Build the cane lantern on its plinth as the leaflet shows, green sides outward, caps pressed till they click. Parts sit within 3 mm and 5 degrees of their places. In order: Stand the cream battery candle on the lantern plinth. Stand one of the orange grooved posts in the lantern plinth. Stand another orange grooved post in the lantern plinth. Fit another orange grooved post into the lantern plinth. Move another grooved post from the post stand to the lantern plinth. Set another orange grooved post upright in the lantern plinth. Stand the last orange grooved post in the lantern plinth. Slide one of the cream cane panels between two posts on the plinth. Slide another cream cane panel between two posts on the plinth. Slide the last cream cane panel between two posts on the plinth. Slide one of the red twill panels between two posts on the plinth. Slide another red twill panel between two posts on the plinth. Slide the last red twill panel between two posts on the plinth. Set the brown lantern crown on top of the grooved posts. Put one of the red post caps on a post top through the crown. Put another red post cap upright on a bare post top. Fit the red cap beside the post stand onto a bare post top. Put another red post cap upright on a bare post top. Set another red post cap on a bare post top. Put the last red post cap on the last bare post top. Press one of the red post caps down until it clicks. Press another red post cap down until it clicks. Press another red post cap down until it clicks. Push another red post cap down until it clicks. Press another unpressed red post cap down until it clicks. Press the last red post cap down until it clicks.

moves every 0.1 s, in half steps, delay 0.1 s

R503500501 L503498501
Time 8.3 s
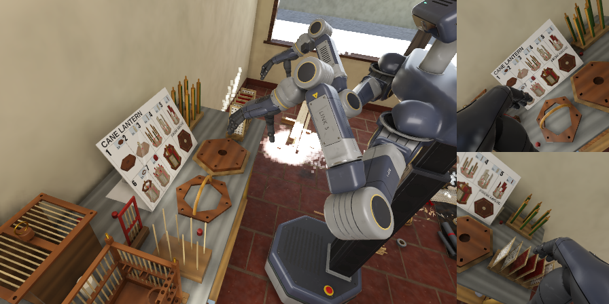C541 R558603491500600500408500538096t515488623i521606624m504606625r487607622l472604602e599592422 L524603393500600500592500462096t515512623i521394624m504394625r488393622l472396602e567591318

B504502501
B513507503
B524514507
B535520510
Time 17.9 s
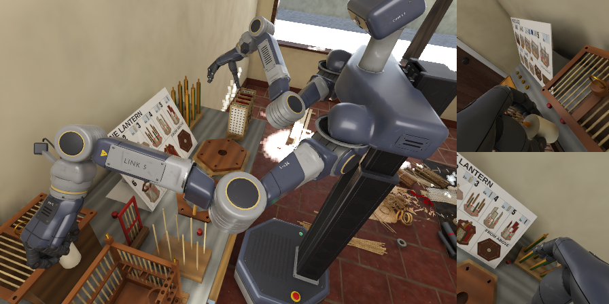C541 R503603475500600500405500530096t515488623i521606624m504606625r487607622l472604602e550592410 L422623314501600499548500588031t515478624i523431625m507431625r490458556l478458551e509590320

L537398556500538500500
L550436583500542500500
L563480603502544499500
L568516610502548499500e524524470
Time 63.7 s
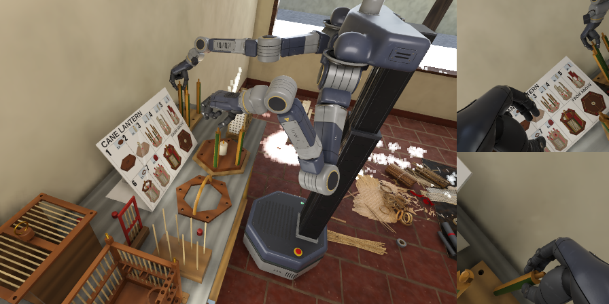C541 R450638527500600500400500503014t515532624i524559625m506561625r490541559l479540553e548574498 L496602405468593519581537454031t515477624i524430625m506430626r490460566l478461560e579625375

Rr499501498l500501498
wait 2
Re497530519
Re501542517
R509502501e499544522
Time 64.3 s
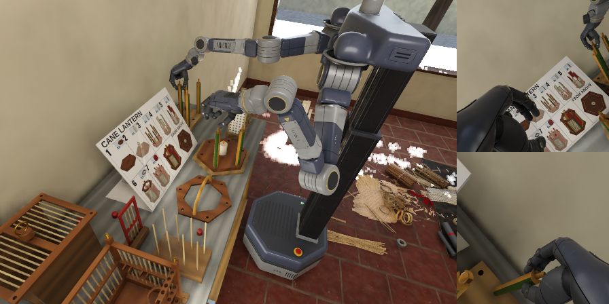C541 R450637527500600500400500503014t515531624i524559625m506561625r490542556l478541551e549578498 L496602405468593519581537454031t515477624i524430625m506430626r490460566l478461560e579625375

Re499538524
Re498534527
Re497532529
Re498530531
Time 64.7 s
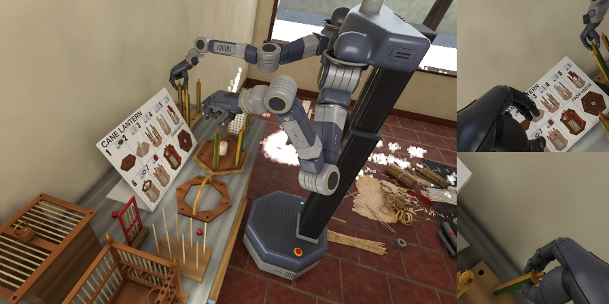C541 R450638527500600500400500503014t515532624i524559625m506561625r490542556l478541551e550584499 L496602405468593519581537454031t515477624i524430625m506430626r490460566l478461560e579625375

Re499528533
Re497524534
R505500502e499522538
Re497518538
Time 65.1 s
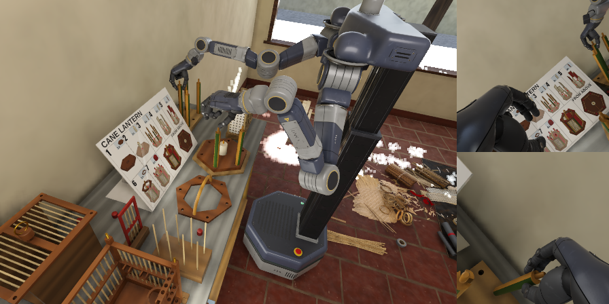C541 R450638527500600500400500503014t515532624i524559625m506561625r490542556l478541551e551593504 L496602405468593519581537454031t515477624i524430625m506430626r490460566l478461560e579625375

Re498512536
R507486501
R507470501
R511456495
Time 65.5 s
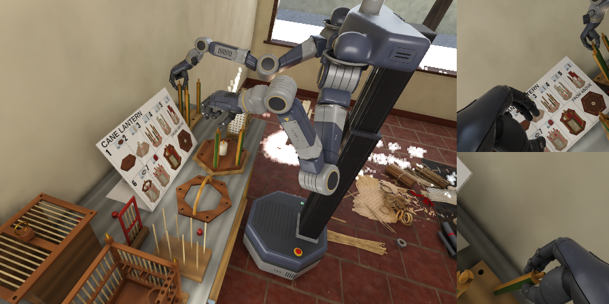C541 R450637527500600500400500503014t515532624i524559625m506561625r490542556l478541551e552596507 L496602406468593519581537454031t515477624i524430625m506430626r490460566l478461560e579625375

R522456486
R545462468500496500500
R569472449500492500500r500501500
R587478433500488500500t501510497m500495498
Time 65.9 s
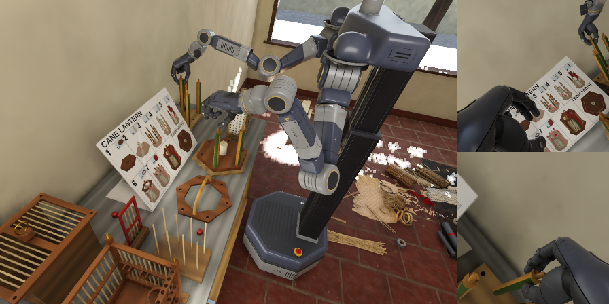C541 R456627522499600500400499501014t515532624i524559625m506561625r490542556l478541551e556599498 L496602405468593519581537454031t515477624i524430625m506430626r490460566l478461560e579625375

R596480424499486498500t501511497i499496499m500494498
R598482424499482498500
R598484424499478498500r500501499
R598488424499476498500t500510497i499495498
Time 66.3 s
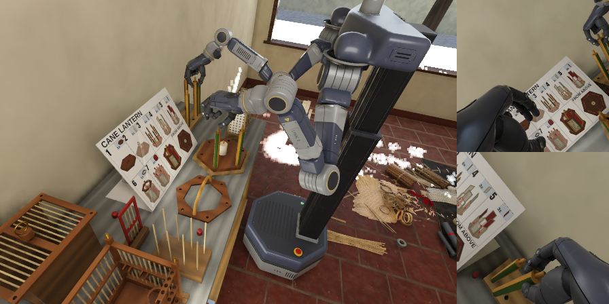C541 R474623508499600500400499492013t515532624i524559625m506562625r490543556l478541551e566607489 L496602405468593520581537454031t515477624i524430625m506430626r490460566l478461560e579625375

R600494423499474498500
R600500423499474498500e555526470
R600504423500474496500e557524471
R600508423501476497500e559528481
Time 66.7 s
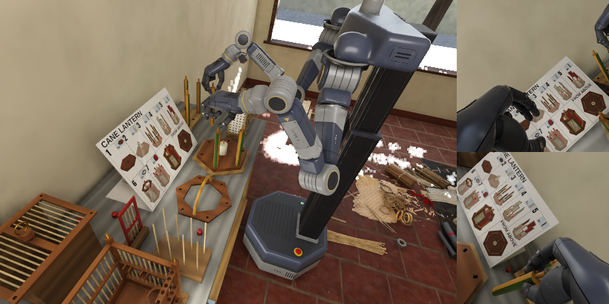C541 R495621491499600500404499473013t515532624i523559625m506561625r490543556l478541551e579616482 L496602405468593519581537454031t515477624i524430625m506430626r490460566l478461560e579625375

R598512424499478498500e564530488
R596514424499482498500
R594516425499486498500
R584520436499488498500
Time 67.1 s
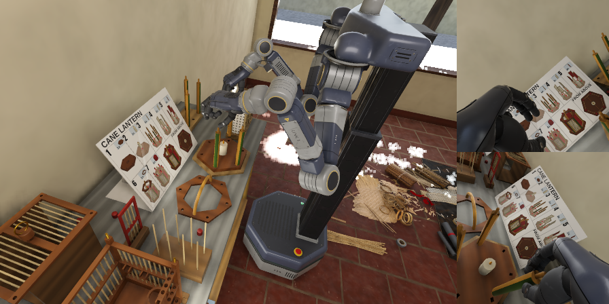C541 R515623474499600500409499458013t515532624i523559625m506561625r490543556l478541551e595624479 L496602405468593519581537454031t515477624i524430625m506430626r490460566l478461560e579625375

R568524450499492498500
R541528469
R517530488
R506520499
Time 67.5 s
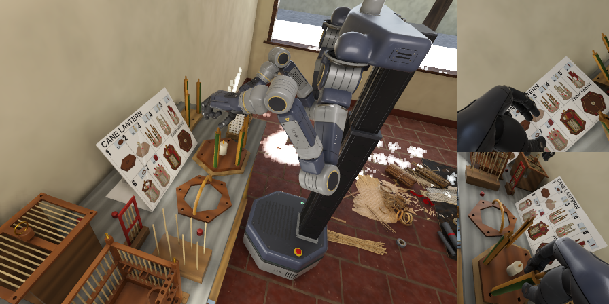C541 R530629462500600500412500453013t515532624i523559625m506561625r490543556l478541551e608631485 L496602405468593519581537454031t515477624i524430625m506430626r490460566l478461560e579625375

hold
R503502503
hold
hold
hold
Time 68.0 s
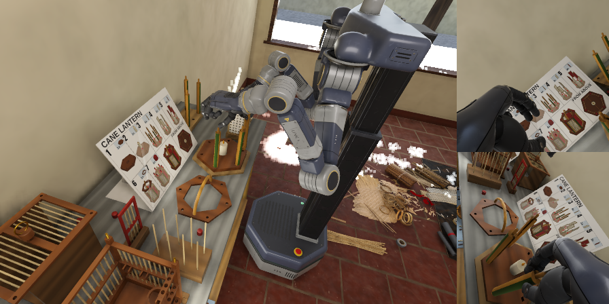C541 R530631462500600500412500453013t515532624i523559625m506561625r490543556l478541551e609632486 L496602405468593519581537454031t515477624i524430625m506430626r490460566l478461560e579625375

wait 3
R507504501502496504500
R509506501503492507500e504500498
R507506501502494506500
hold
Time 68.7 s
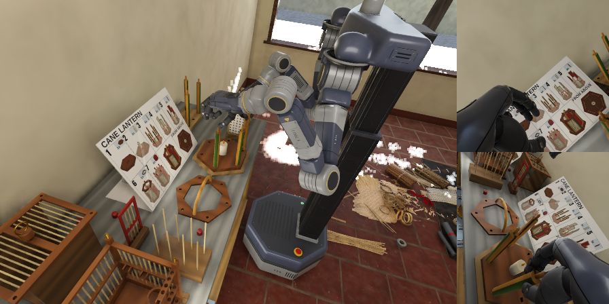C541 R530631462497600501413498450013t515532624i523559625m506561625r490543556l478541551e610632487 L496602405468593519581537454031t515477624i524430625m506430626r490460566l478461560e579625375

R505502502501500502500
hold
hold
R503500501i500496499m499493497
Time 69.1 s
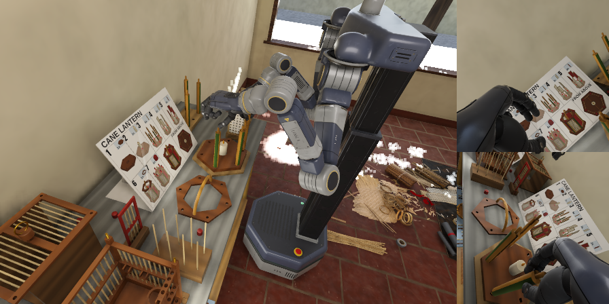C541 R531632462496600502414497450013t515532624i523559625m506561625r490543556l478541551e611633487 L496602405468593519581537454031t515477624i524430625m506430626r490460566l478461560e579625375

hold
R503502501
R503504501
R503508503
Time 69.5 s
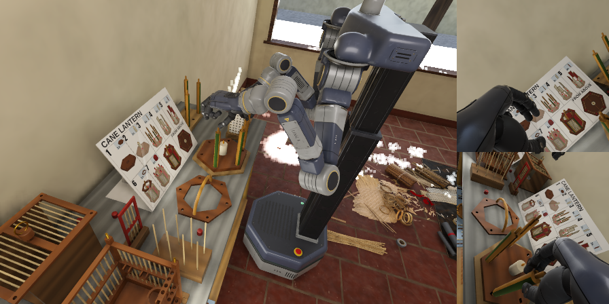C541 R530632462496600502414497450013t515532624i524559625m505561625r490543556l478541551e611633487 L496602405468593519581537454031t515477624i524430625m506430626r490460566l478461560e579625375

R503510503
R505512502
R504512500
R503500503
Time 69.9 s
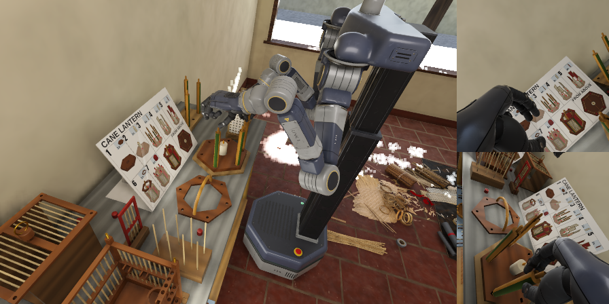C541 R530633462496600502414497450013t515532624i524558625m505561625r490543556l478541551e612634489 L496602405468593519581537454031t515477624i524430625m506430626r490460566l478461560e579625375

R503498503
hold
hold
hold
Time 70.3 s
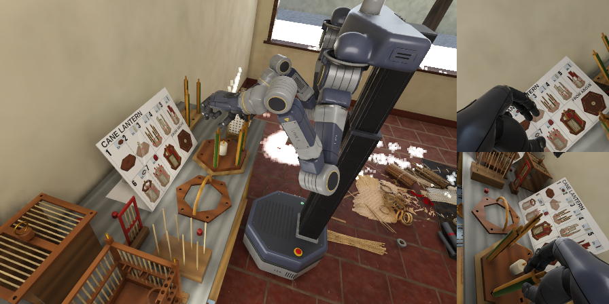C541 R530633462496600502414498450013t515532624i524558625m505561625r490543556l478541551e612634489 L496602405468593519581537454031t515477624i524430625m506430626r490460566l478461560e579625375

hold
R503494501
R503486501
hold
R505496502
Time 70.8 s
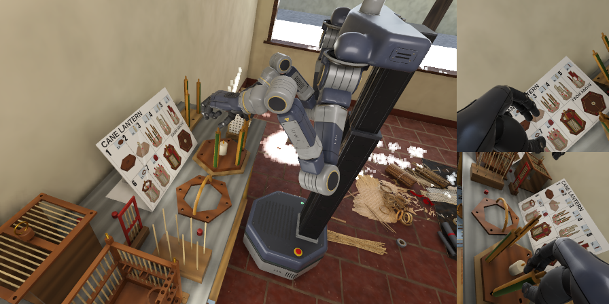C541 R530631462496600502414497449013t515532624i524558625m505561625r490543556l478541551e611633488 L496602405468593519581537454031t515477624i524430625m506430626r490460566l478461560e579625375

hold
hold
R503502501
R504506498
R504508498
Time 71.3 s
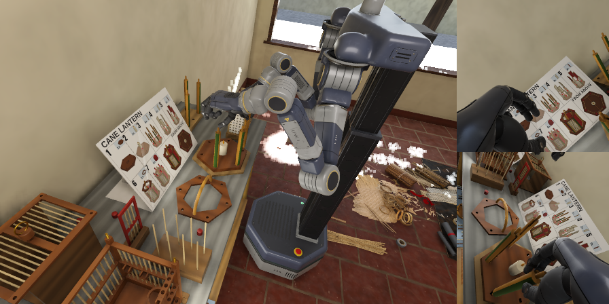C541 R530631462496600502414497450013t515532624i524558625m505561625r490543556l478541551e611633487 L496602405468593519581537454031t515477624i524430625m506430626r490460566l478461560e579625375

R504510498
R504512500
R504512500
R504512500
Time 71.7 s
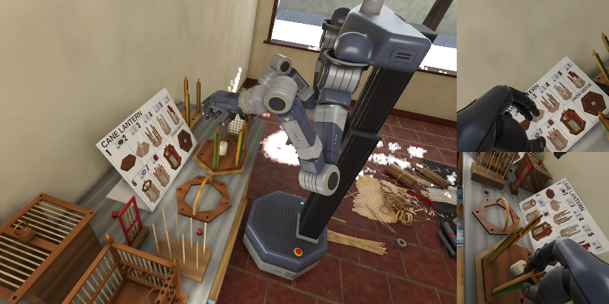C541 R531633462496600502414498450013t515532624i524558625m505561625r490543556l478541551e612634489 L496602405468593519581537454031t515477624i524430625m506430626r490460566l478461560e579625375

R503512503
R504512505497498499500
R504498500500500500500
hold
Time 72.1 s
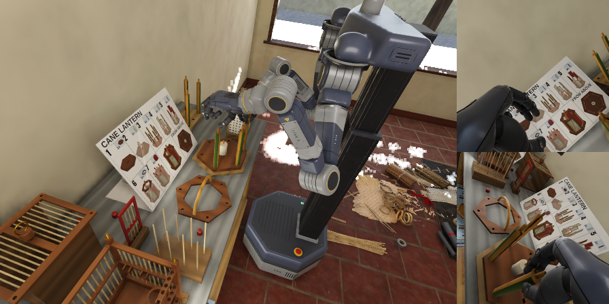C541 R531636462496600501414498449013t515532624i524558625m505561625r490543556l478541551e613635491 L496602405468593519581537454031t515477624i524430625m506430626r490460566l478461560e579625375

hold
hold
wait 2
R503502503
R503506503
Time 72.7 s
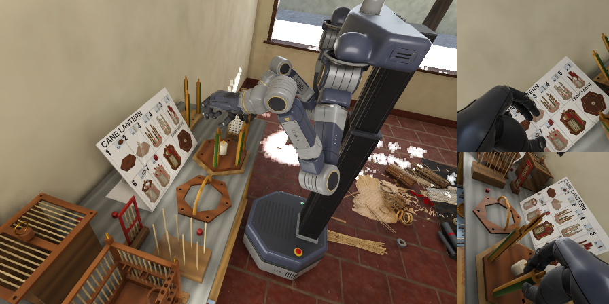C541 R531635462496600502414498449013t515532624i524558625m505561625r490543556l478541551e612634490 L496602405468593519581537454031t515477624i524430625m506430626r490460566l478461560e579625375

R504510505498498501500
R502512506497498499500
R502512506
R502510504498500501500
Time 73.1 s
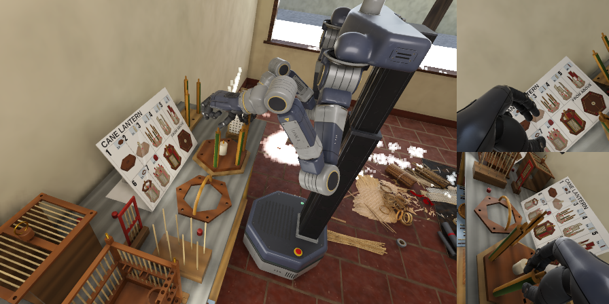C541 R531637462497600501414498449013t515532624i524558625m505561625r490543556l478541551e613635491 L496602405468593519581537454031t515477624i524430625m506430626r490460566l478461560e579625375

R503508503
hold
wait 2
R503504503t500507498i499497499m500496498
R503506503t500502500i500499500m500499500
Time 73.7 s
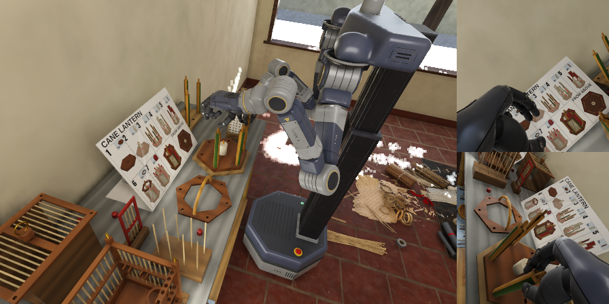C541 R531638462496600500414497449013t515532624i524558625m505561625r490543556l478541551e613636493 L496602405468593519581537454031t515477624i524430625m506430626r490460566l478461560e579625375

Rt500499500i500501500m500501500
Rt500498500i500503500m500502500
Rt500497500i500504500m500503500
Rt500496500i500506500m500504500r500500501
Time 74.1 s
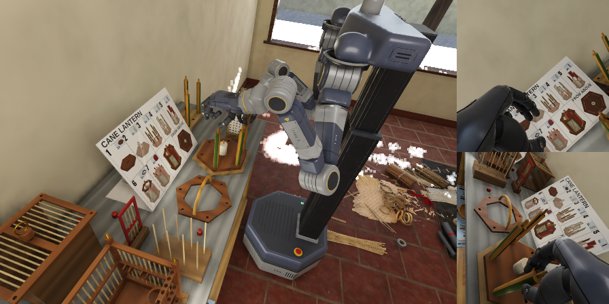C541 R530638463496600500414497449017t515530624i524560625m505563625r490543556l478541551e614636493 L496602405468593519581537454031t515477624i524430625m506430626r490460566l478461560e579625375

Rt500494500i500508500m500506500r500499502l501498503
Rt500496500r500498506l501498505
Rm501503500r500499504l500499504
R503494503r500497504l500500502
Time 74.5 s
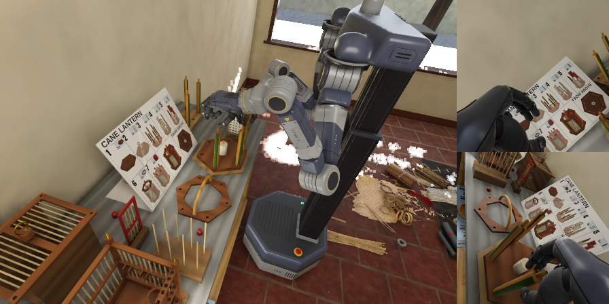C541 R531638462496600500414497449030t515525624i524569625m505569625r490541560l479539555e614636493 L496602405468593519581537454031t515477624i524430625m506430626r490460566l478461560e579625375

R502474506r500498504l500500502
R499460518i499501500
R490466552
R481482588r500501502l500500502
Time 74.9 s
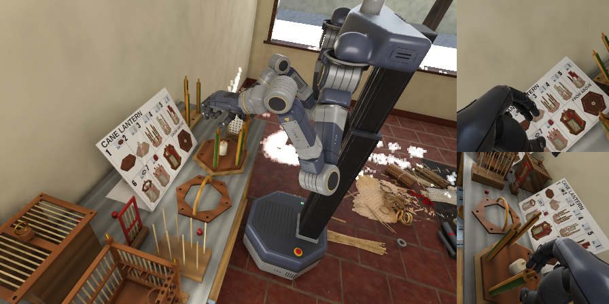C541 R529632468496600500414497449031t515524624i524570625m506570625r490539564l478539557e609634490 L496602405468593519581537454031t515477624i524430625m506430626r490460566l478461560e579625375

R477492614e451486492
R474488622
R474464613l501500501
R480446596
